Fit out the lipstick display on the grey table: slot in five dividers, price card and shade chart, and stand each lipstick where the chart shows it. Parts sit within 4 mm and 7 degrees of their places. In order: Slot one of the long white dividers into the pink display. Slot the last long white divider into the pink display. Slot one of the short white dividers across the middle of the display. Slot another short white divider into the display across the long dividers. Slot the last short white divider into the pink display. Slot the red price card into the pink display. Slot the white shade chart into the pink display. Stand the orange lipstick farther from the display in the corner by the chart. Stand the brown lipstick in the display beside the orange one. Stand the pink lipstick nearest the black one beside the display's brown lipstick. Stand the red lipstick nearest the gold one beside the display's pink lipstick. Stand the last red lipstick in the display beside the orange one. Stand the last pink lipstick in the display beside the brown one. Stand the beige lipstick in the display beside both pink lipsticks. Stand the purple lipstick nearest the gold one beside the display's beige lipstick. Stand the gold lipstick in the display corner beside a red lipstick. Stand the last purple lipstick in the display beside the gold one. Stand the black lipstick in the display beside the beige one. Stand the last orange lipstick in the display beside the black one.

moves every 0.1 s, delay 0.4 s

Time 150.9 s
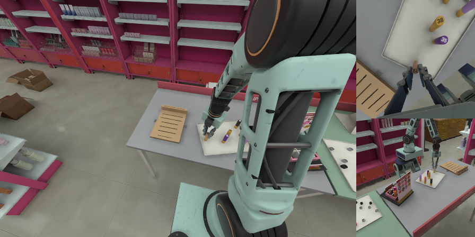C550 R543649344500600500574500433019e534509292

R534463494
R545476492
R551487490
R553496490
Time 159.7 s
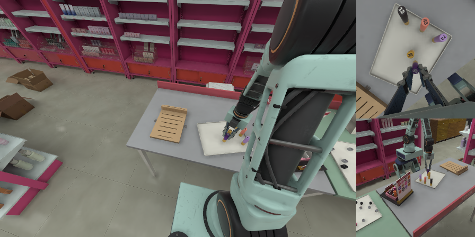C550 R569645340500600500574500433019e541508290

R552487489
R553496489
R554499489e513507519
R554500488
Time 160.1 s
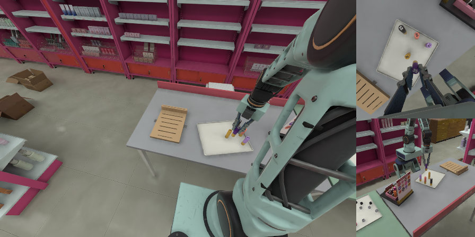C550 R581625338500600501574501433019e544504277

R553499489499500499500
R554499489
R553499489
R553499489
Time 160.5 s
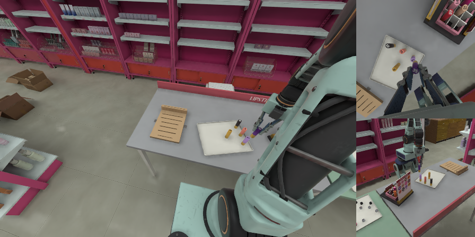C550 R605623333499600500574501433019e550507284

R554499491
R553502492
R550506493
R538515495
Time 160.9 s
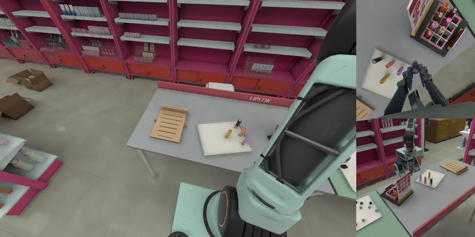C550 R625623328499600499574500433019e559511290

R522522498
R509519499
R503512500
R500506500
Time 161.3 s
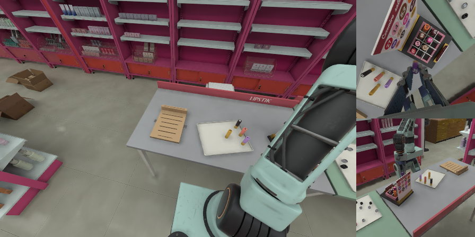C550 R649624325499600500574500433019e573519296

hold
hold
hold
R499506500
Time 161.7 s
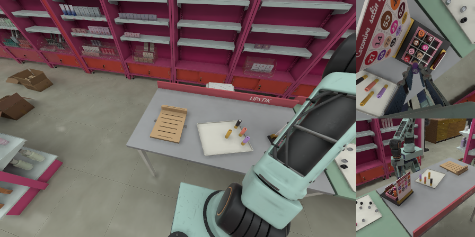C550 R655632324500600500574500433019e579524298

R499514500
R500523500
R500527500
R500524500
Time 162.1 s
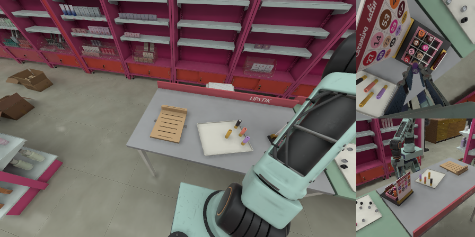C550 R655632324500600500574500433019e579524299

R500518500e503508507
R500512500
R499508500500500500511
hold
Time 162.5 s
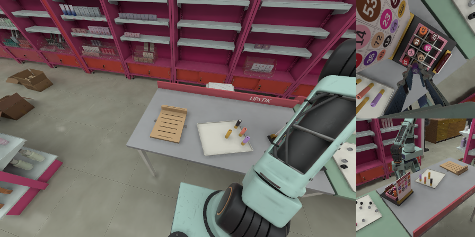C550 R654644324500600500574500433019e583528301

R500502499
hold
R500500500
hold
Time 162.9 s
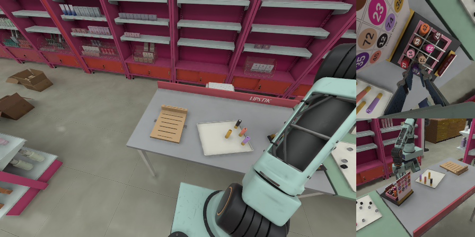C550 R654647324500600500574500433026e583530303

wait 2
R500490500
R498479500
R490470501
R478469503
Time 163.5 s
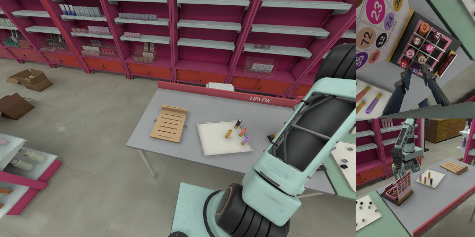C550 R654647324500600500574500433031e583530303

R464480506
R452494509
R447501512
R448502514
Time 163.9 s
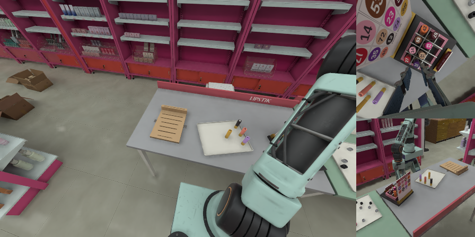C550 R651638324500600500574500433031e580526301

R449502516
R449502518
R449502519
R450502519
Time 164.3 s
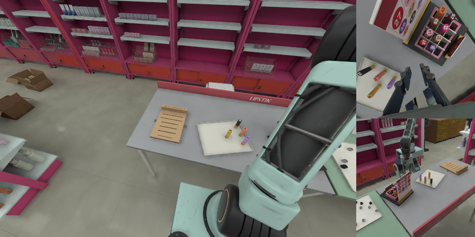C550 R631635329501600500574500433031e566517297

R451501519e476495497
R450501520e476496498
R449502520
R453504518
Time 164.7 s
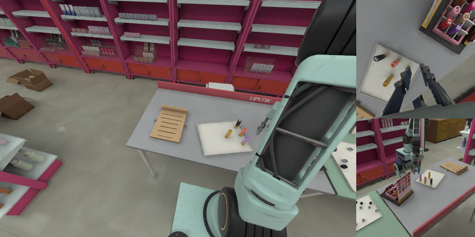C550 R608636336501600500574499433031e554512294

R462508515
R471512511
R484512506501500501500
R494510502
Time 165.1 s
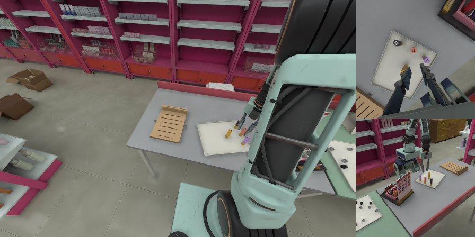C550 R584637346501600499574499433031e542510293

R500505500
hold
hold
R500500500
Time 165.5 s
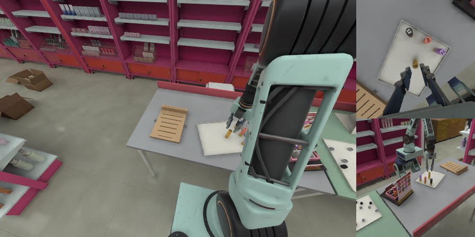C550 R576641349500600500574500433031e540511295

R500502500
R500508500
R500515500
R500517500
R501516500
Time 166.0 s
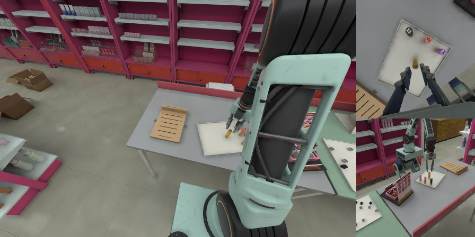C550 R576642349500600500574500433031e540512296

R500509500
R500503500
hold
R500500500500500500469
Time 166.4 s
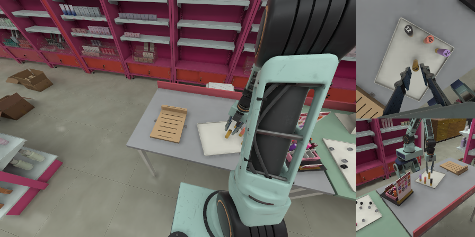C550 R576647349500600500574500433031e541514299

hold
hold
hold
hold
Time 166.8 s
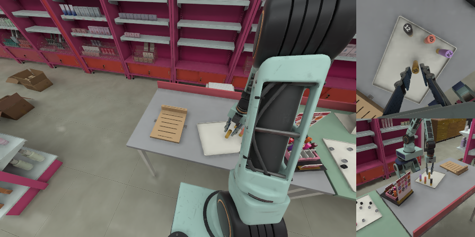C550 R576650349500600500574500433031e541515301

hold
hold
hold
R500490500
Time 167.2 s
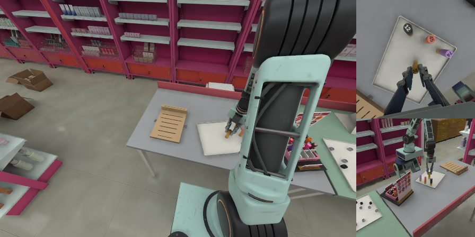C550 R576650349500600500574500433020e541515301

R501477499
R504464498
R510456496
R521456492
R533463487
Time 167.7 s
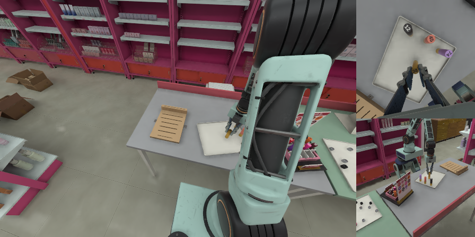C550 R576648349500600500574500433020e541514300

R543476484
R548488481
R551495481
R551498480e515506511
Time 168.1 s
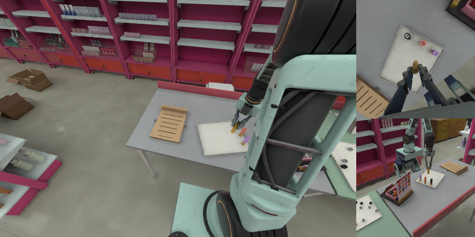C550 R581631347500600500574500433020e541508289

R550500480e516508513
R551500481e521509511
R552499482
R552499482499500499500
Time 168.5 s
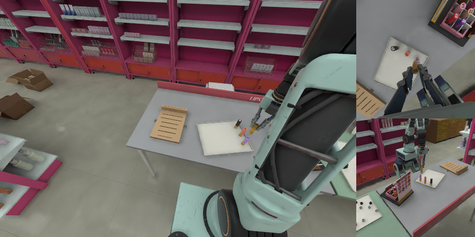C550 R601623339499600500574501433020e548507287

R552499483
R551500485
R552499486
R553499488
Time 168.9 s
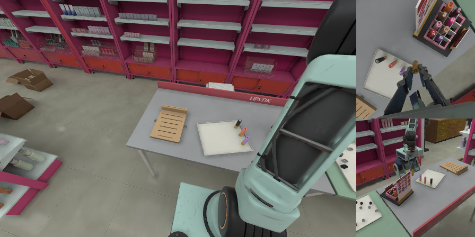C550 R623623331499600500574501433020e557511292

R554499489
R552500489
R551504489
R550508490
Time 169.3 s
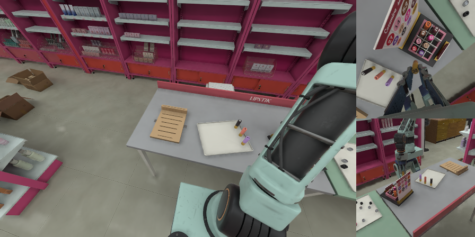C550 R646623324499600500574500433020e571518296

R537516493
R523522496
R510518499
R503512500
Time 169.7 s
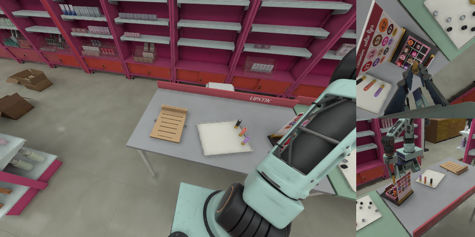C550 R670623319499600499574500433020e588530297

R500505500
hold
hold
R499507500
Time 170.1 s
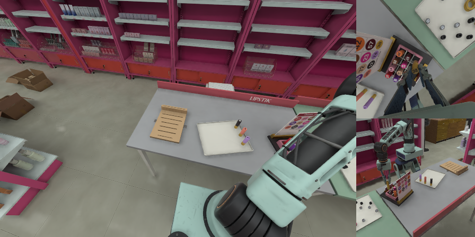C550 R681631316499600500574500433020e598539297

R500515500e501506506
R500522501
R500526501
R500524500
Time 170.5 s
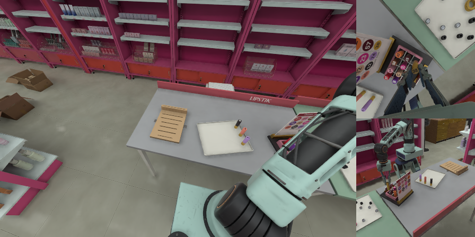C550 R681632316500600500574500433020e598540297

R501518499
R500512500
R500508500500500500511
R500503500
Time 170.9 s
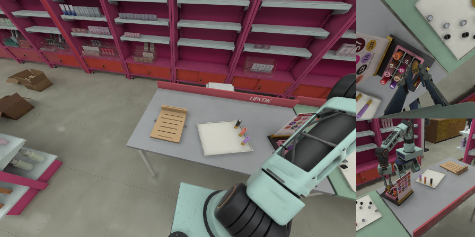C550 R681641317500600500574500433020e600543299

R500502500
hold
hold
hold
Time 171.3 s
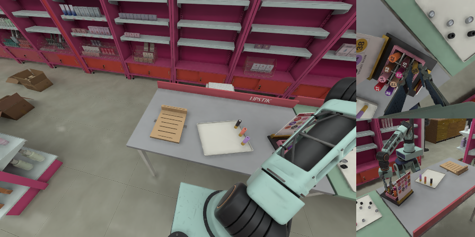C550 R681647317500600500574500433020e601546300

hold
hold
R500498500
R500489500
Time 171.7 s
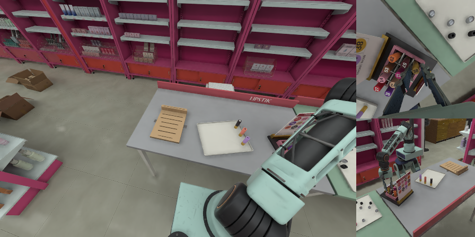C550 R681648317500600500574500433031e601546300

R498479501
R488470503
R476469505
R461480507
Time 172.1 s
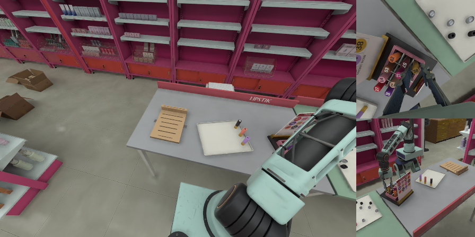C550 R681647317500600500574500433031e601546300

R451495509
R446501511
R446502512e461477502
R445502512e462479501
